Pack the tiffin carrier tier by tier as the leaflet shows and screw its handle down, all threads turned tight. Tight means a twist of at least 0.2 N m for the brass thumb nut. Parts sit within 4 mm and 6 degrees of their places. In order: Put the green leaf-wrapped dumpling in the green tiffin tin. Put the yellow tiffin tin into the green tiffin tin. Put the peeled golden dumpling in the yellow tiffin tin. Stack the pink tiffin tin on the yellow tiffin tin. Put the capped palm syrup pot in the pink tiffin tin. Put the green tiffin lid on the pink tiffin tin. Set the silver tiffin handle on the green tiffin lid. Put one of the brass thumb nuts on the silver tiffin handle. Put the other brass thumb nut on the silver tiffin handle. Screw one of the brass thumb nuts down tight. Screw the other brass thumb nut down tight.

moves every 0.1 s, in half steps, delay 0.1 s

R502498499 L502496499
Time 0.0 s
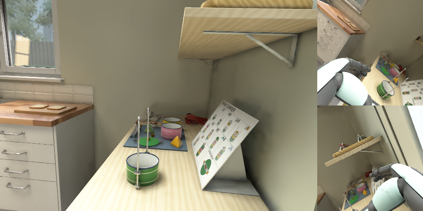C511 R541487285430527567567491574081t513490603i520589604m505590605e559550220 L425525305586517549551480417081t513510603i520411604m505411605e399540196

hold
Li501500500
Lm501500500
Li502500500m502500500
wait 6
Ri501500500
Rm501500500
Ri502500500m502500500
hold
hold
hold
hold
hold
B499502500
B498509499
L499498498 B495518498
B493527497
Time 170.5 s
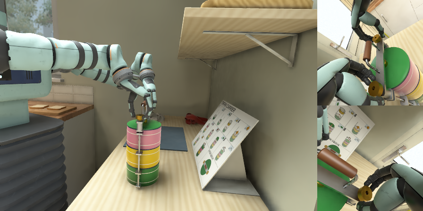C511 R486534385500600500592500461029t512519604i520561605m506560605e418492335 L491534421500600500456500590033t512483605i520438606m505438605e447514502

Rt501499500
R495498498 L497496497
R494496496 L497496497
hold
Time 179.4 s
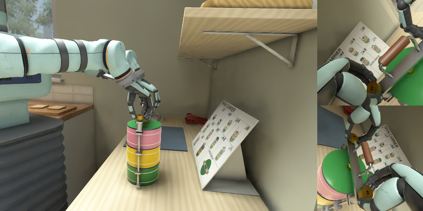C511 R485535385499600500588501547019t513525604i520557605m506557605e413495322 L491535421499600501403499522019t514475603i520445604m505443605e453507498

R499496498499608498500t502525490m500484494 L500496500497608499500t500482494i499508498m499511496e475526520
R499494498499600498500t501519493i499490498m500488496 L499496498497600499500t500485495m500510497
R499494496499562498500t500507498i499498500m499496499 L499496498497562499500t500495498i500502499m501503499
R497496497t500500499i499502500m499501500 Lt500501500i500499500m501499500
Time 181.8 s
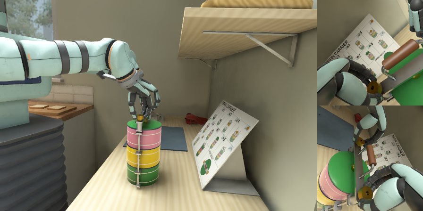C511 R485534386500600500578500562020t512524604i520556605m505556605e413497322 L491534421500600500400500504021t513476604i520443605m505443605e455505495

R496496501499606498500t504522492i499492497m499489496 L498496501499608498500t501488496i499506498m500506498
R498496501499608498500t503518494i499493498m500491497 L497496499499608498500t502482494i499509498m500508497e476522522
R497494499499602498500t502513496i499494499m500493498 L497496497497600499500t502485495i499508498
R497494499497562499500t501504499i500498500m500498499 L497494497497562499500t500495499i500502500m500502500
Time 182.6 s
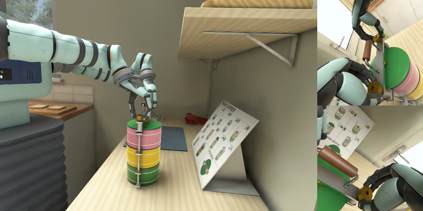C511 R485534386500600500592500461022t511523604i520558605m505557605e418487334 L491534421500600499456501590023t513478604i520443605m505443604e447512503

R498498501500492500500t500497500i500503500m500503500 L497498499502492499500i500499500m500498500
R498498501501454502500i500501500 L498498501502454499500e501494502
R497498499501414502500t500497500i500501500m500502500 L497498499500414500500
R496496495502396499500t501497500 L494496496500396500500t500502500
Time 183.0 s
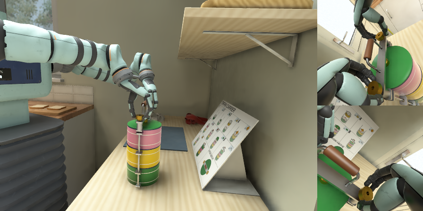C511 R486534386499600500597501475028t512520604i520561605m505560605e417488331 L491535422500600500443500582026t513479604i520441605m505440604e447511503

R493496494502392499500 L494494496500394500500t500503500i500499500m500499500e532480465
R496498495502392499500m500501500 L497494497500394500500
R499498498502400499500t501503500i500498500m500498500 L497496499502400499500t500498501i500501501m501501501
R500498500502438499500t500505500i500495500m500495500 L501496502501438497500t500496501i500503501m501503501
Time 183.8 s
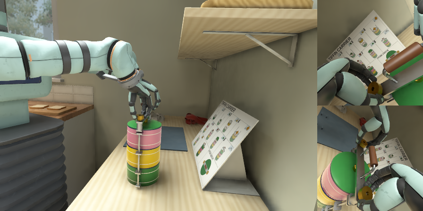C511 R486534386500600500568500573023t512522604i520557605m505558605e414498323 L491534421500600499401500489024t513479605i520443605m506442605e457503492

R497498497500586500500t503529488i498486496m500486494 L497498497501586502500t501480493i499509497m500508497
R497496499500602500500t503525489 L498496501500604500500t501480493i499510497m499508497e455536556
R498496501500606500500t503525489i498485495m499484493 L499496503499608498500i499510497m499510497
R497496499499610498500t502523491i498487496m499485494 L498496501497608499500t501483494
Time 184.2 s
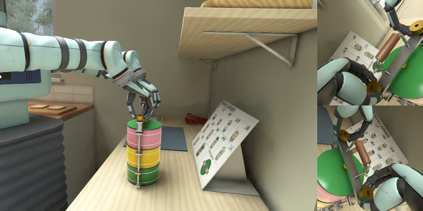C511 R485535386499600500596501528018t513526603i520556605m506558605e414492323 L491534421499600501409499542019t514475604i520444605m505443605e450508501

R499496496499602498500t501516494i498491497m499489496 L499496498497602499500t500488496i499507498m500507498e489522504
R499496496499562498500t500506498i499497499m500497499 L499496498497564499500t500496499i500502499m500502499
Rt500500499i500501500m500501500 Lt499500500i500499500m500499500
Rt500500499i500502500m501502500 Lt499501500i500499500m500498500
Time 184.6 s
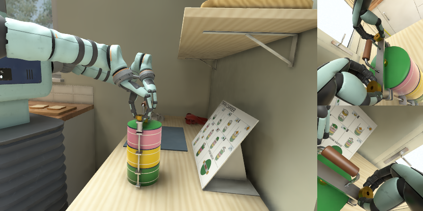C511 R486535386500600500592500462019t514524604i520555605m506557605e418486334 L491535422500600500456500590019t515475604i520444605m505443605e447512503

Rt500500499i500503500m501503500 Lt499501500i500498500m500498500
Rt500499500i500503500m500503500 L497496497500498500500t500502500i500497500m500497500
R496496500500492500500t500498500i500503500m500503500 L497496499500490500500t500502500m500497500
R496496501501454502500 L498496501500454500500t500502499m500499500
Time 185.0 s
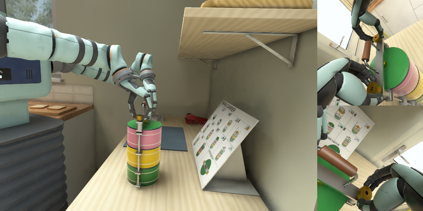C511 R485534385500600500592499461025t514522603i520559605m506560605e418486334 L491534421500600500456500590024t514478604i520442605m505441605e447512503

R497498499501414502500i500501500 L497498499502414499500e506482500
R495498498502396499500t499497501i500501500 L496496495502398499500t499503500i500499500
R494496496502392499500m499500500 L496494495500394500500m501499500
R497496497502392499500t499497501 L497496497500392500500t499503501i500499500
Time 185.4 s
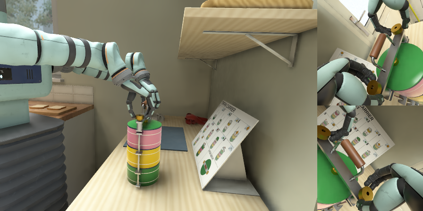C511 R485535386499600499599501514028t514520603i520561605m506562605e415491324 L491535422499600501416499554028t514480604i520440605m505440605e449508502

R499496498502400499500t499501500i500498500m499498500 L497496499501400497500t499499500i500502500m501502500
R500498500504438499500t500504500i500496500m500496500 L500496500501440497500t499496500i500504500m500504500
Rm500496500
Ri500496500m500496500 L494496502t500496500i500504500m500504500
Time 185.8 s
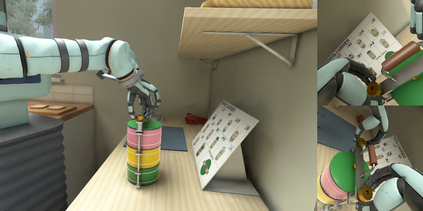C511 R486535385500600500569500572028t513519604i520560605m505560605e413497322 L491534421500600500400500490028t513481604i520441605m506441605e457502493

R496496500500508500500t500502500i499499500m500499500 L493496503500508500500t501492498i499503499m500503499e496514501
R496496500498546501500t501514496i499494498m500494498 L493496498500546500500t502478493i498510497m499510496
R496496500498586501500t502525491i498489496m499489495 L495498498500586500500t504468485i497517494m499515493
R496494500500602500500i499488496 L497496499500604500500t503472488i498516495
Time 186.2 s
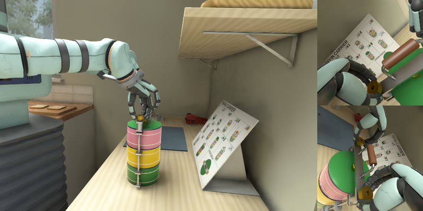C511 R486535386499600500579501562022t513523604i520557605m505557605e413495321 L491535421499600500400499504020t513475604i520443605m505443605e455505495

R496494500501606497500t503524491m499488495 L498496501499608498500m500516493
R497494499501608497500t503524490i498487496m500487495 L498496501499608498500t501476490i499514496m500514495e474524523
R499494496499602498500t502519493i498490497m500490496 L499496498499602498500t500483494i499510498m500510497
R499494496499564498500t501507498i499497499m500497499 L499496496497562499500t500494498i499503499m500504499
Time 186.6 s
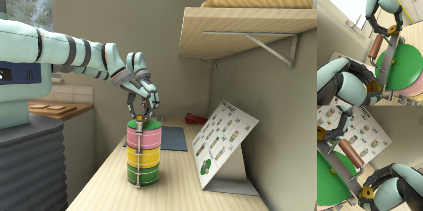C511 R485535386500600500599500487018t513525603i520555604m505556604e416487328 L491535422500600501434499575017t515474603i520445605m505444604e448510504

Rt500499500i500501500m499501500 Lt500500499i499499500m500499500
Rt500499500i500502500m500502500 Lt500501500i499498500m500498500
Rt500499500i500502500m500502500 Lt499501500i500498500m500498500
Rt500499500i500502500m500503500 L497496499t500501500i500497500m500497500
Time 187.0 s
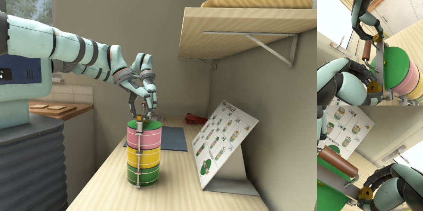C511 R486535386501600500592499460022t513523604i520557605m505557605e418484334 L491535421500600500456500590021t515477604i520443605m505443605e447511503

Rt499499499i500503500m500502500 Lt500501500
Rt499499499i500502500 Lt500501500m500499500
Ri501500500
R496496500500492500500i500499500 L497496499500492500500
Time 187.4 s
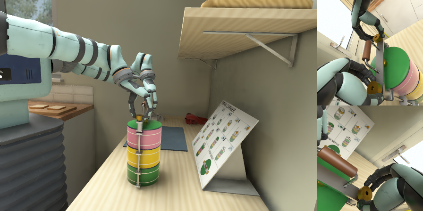C511 R486534386500600500592500461026t513521603i520560605m505560605e418484335 L491534421500600500456500590026t515478604i520441605m505440605e447511504

R496496500501454502500 L497496497500454500500t500502500
R495498498501414502500t500498501i499501500m500501500 L495496498502416499500t499502500m500499500e506484500
R494498496500396500500t500497501 L495496498502398499500t499503500i500499500
R496496495502392499500i500502501 L497496497500392500500i500498500
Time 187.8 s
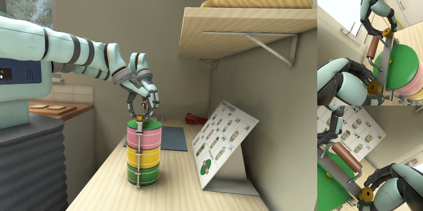C511 R485535386499600500600501493027t512520603i520559605m505560605e416487327 L491535422500600500429499570027t514480604i520440605m505440605e448509504

R499496496502392499500 L497496497500392500500t499502500m501499500
R499498498502400499500t500502501i500499501m501498501 L497496499501400497500t499499500i500502500m501502500
R500498500504438499500t500504501i500495500m501496501 L500494500501440497500t499497500i500504500m501504500
R499498498502478499500t500505500i500494499 L500494500502480499500i500504500
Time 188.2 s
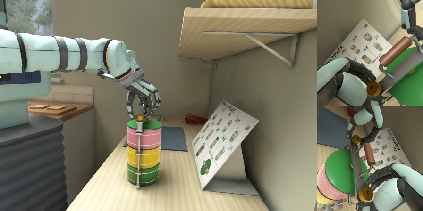C511 R485534385500600499575501567030t512518604i520561606m505561605e414495322 L491535421500600500400500498030t513482604i520439605m505439605e456503494

Rt501504499i500497499m500498499 L496496500t500497500i500504500m500504500
R494496500500510500500t501514496i499493498m499494497 L493496498500508500500t500499500i500501500m500501500
R495496498500546500500t502521493i498489497m499490496 L495496498500546500500t501486497i499506499m499506498e478532526
R495496498500584500500t503524491i498487497m499489496 L495498498500586500500t502476492i499511497m499511496
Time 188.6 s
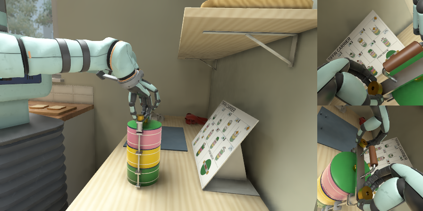C511 R486535386500600500570500572021t512523604i520557605m505557605e414496322 L491534421500600500400500491023t513479604i520443605m506443605e457502493

R496496500500604500500t504524491i498486496m500490496 L496498500500604500500t502476491i499512496m499512495
R496496501499608498500t504522492 L498498501499608498500t502477491i498512496
R497496499499608498500t503519493i498487496m500491497 L497496499497608499500t502476490i498514495m500514494e476522522
R497494499499602498500t503513496i499492498m500494498 L499496498498600501500t501482494i498510497m501511496
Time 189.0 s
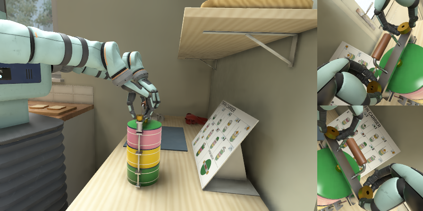C511 R485535385499600500600501508018t511526604i520556605m505555604e415487325 L491535421500600501420499560018t513475603i520445605m504444605e449508503

R497494497499564498500t501505499i499497500m500498500 L499496496497562499500t500494498i500503499m501504499
Rt500500499i500501500m500501500 Lt499500500i500499500m500499500
Rt500499500i500502500m500502500 Lt499501500i500498500m500498500
R497496497i500503500 Lt499501500i500498500m500497500
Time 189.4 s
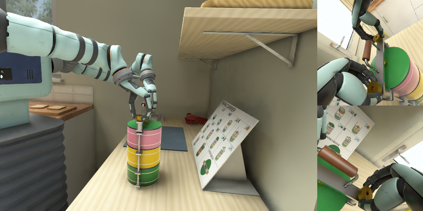C511 R486535386500600500592500460020t511524604i520556606m505556605e418483334 L491535421500600499456501590020t514477604i521445605m504444605e447510504

R497496499500498500500t500499500i500503500m500503500 Lt500501499i500497500m500497500
R497498499500490500500t500497500i500504500m500504500 L498498501500492500500t500501499i500497500m500497500
R497498499501454502500i500502500m500502500 L498498501503454501500
R497498499501414502500 L497496499503414501500e508482499
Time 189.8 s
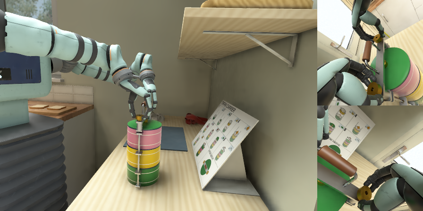C511 R485534385500600500593500464025t511522604i520560606m505559605e418483334 L491535421500600500454501589026t513479603i521442605m504441605e447510504

R495498498500396500500t501497500m500501500 L496494495500396500500t500502501i500498500
R494496496502392499500 L496494495499392498500t500503501m501499500
R497496497502392499500 L497496497501392497500
R499496498502400499500t501502501i500496500m500498501 L498496501502402499500t500499501i499502501m501502501
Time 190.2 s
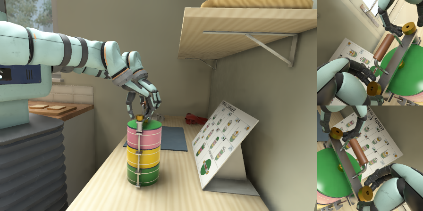C511 R485535385499600499594501534030t512519604i520561606m505560605e414491322 L491535421499600500407499536029t513481604i521440605m504439605e451505500

R500498500504438499500t501504501i500494500m500496501 L501496502501440497500t500496500i499504500m500504500
Lm500505500e510498481
Rt501504499i499498499m500499499 Lm500502499
R494496500500508500500t501512497i499494498m500496498 L494496500500508500500t501485496i499507498m500507497
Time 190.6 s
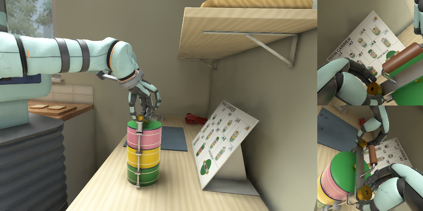C511 R486535385500600500568500574024t512521605i521557606m505558606e414496322 L492535421500600500401500489025t513480604i520442605m505442605e457502492

R496496500500546500500t501508497i499496498m500498498 L493496498501546502500t502472490i499513496m500512495
R496496500498586501500t501507498m500497499 L495496498501586502500t503470487i498514495m499514494
R496496500500604500500t501512496i499493498m500494498 L497496499500604500500i498514495
R498494501499608498500t502518494i498490498m500491497 L498496501499608498500i498515496m499515494e462526542
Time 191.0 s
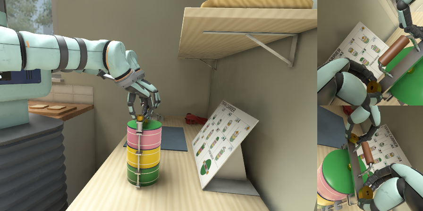C511 R485535385499600500588501547021t513524604i520556605m505557604e414491321 L491535421499600500403499523018t514475604i520445604m505444604e453505498

R497494499499608498500t503522492i498488497m500489496 L498496501497608499500t502476490i499513496m500514495
R497494497499600498500t502518494i499491498m500491497 L499496498497600499500t500483494i499510498m501510497
R497494497500562500500t501506498i500497499m500497499 L499494496497562499500t499494498i499503499m500503499
R497494497500522500500t500499500i500501500m500501500 Lt499500500i499499500m500499500
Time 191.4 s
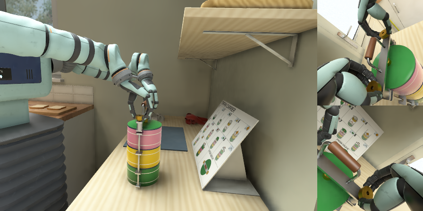C511 R486535386500600500595500470019t513525604i520555605m505556604e417483332 L491535421500600501448500586017t515475604i520445605m504445605e448509504

Rt500499500i500502500m500502500 Lt499500500i499498500m499498500
Rt500499500i500503500m500503500 Lt499500500i500498500m500497500
R495496498500498500500t500498500i500503500m500503500 Lt500500499i500497499
Lt500501499m500497499
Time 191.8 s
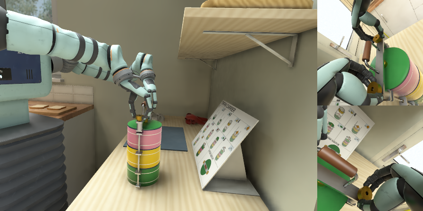C511 R486534385500600500592500461023t512522604i521558605m505558605e418482335 L491534421500600500456500590023t514478604i519443605m504443605e448509504

Rm500501500 Li500499500m500499500
Rt500498500 L497498499
Rt500498500i500501500
Rt500497500m500501500
R497496499500476500500i500502500 L497496499502476499500e500502500
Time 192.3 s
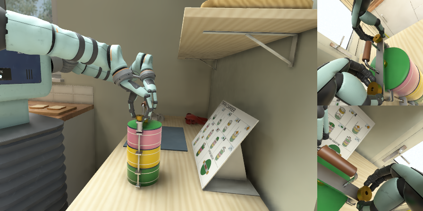C511 R485534385500600500592500461028t512520604i521560605m505560605e418482334 L491534421500600500456500590026t514479603i519441605m504441605e448509504

R497498499500432500500 L497498499502432499500
R495498498500404500500 L495496498500404500500t500502501m500499500
R496496495502394499500 L494494496500394500500t499503501i500499500e524484474
R496498495502392499500 L497496497500392500500i500499500
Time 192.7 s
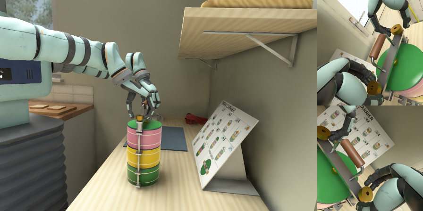C511 R485534386499600499599501514031t512518604i521562605m505561605e416486326 L491535421499600501416499555027t514480604i519441605m504440605e449507504

R499498498502394499500 L499496498499394498500
R500498500502418499500t501504500i499495500m500496500 L500496500501418497500t499496500i501503500m501504500
R499496503502460499500 L500496500502462499500
R496496501 Lt499495500
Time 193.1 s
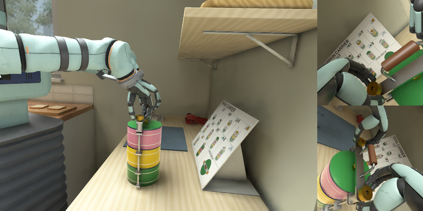C511 R486535385500600500569500572028t512519604i520560605m505560605e414494322 L491535421500600500400500491026t513480604i520442605m505441605e457502493

R494498500500502500500t500503500i500497500m500496500 Li499500500m500501500
R494496500500526500500m500499500 L494496500500526500500t501483495i499506498m500507497
R495496498500568500500t501517495i499491497m500493497 L495498498500568500500t503472488i498513496m500513494
R495496498500596500500t503529488i498485495m499487494 L496498500500596500500t503470486i498515495m500515493
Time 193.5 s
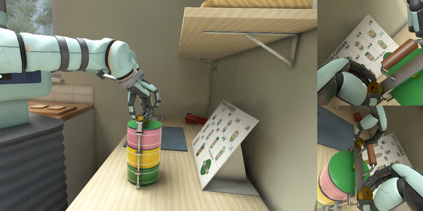C511 R485535385499600499579501562022t512522604i520557605m505557605e413494321 L491535421499600500400499505020t513476604i520444604m505443604e456502494

R496496500500606500500t504531486i498483494m499484493 L496496501500606500500t502473488m499515494e460528547
R498496501501608497500t504528488 L498496501500608500500t501476490i498513496
R499494498499610498500t504525489i498485495 L499496498497608499500t500478491i499512497m499513495
R498494494499584498500t502514496i498493498m500493498 L499494498497584499500t500489497i500506499m501507498
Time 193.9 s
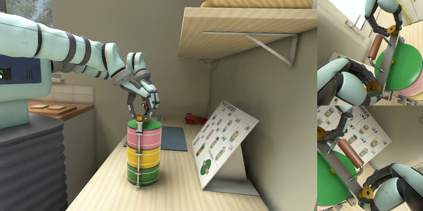C511 R485535386500600500599500487018t513525603i521555605m505556604e416485327 L491535421500600501434499575017t515474604i519445604m504444604e448508503

R497494497499540498500t500501500i499501500m500501500 L499494498497540499500t499500500i500499500m501499500
R496494495500510500500t499500499i499502500m500502500 Lt499501500m501499500
R496496495t500500499i500503500m500502500 Lt499501500i499498500m500498500
R497498497500498500500t500499499i500502500m500502500 L497496497500498500500t499501500i500498500m500498500
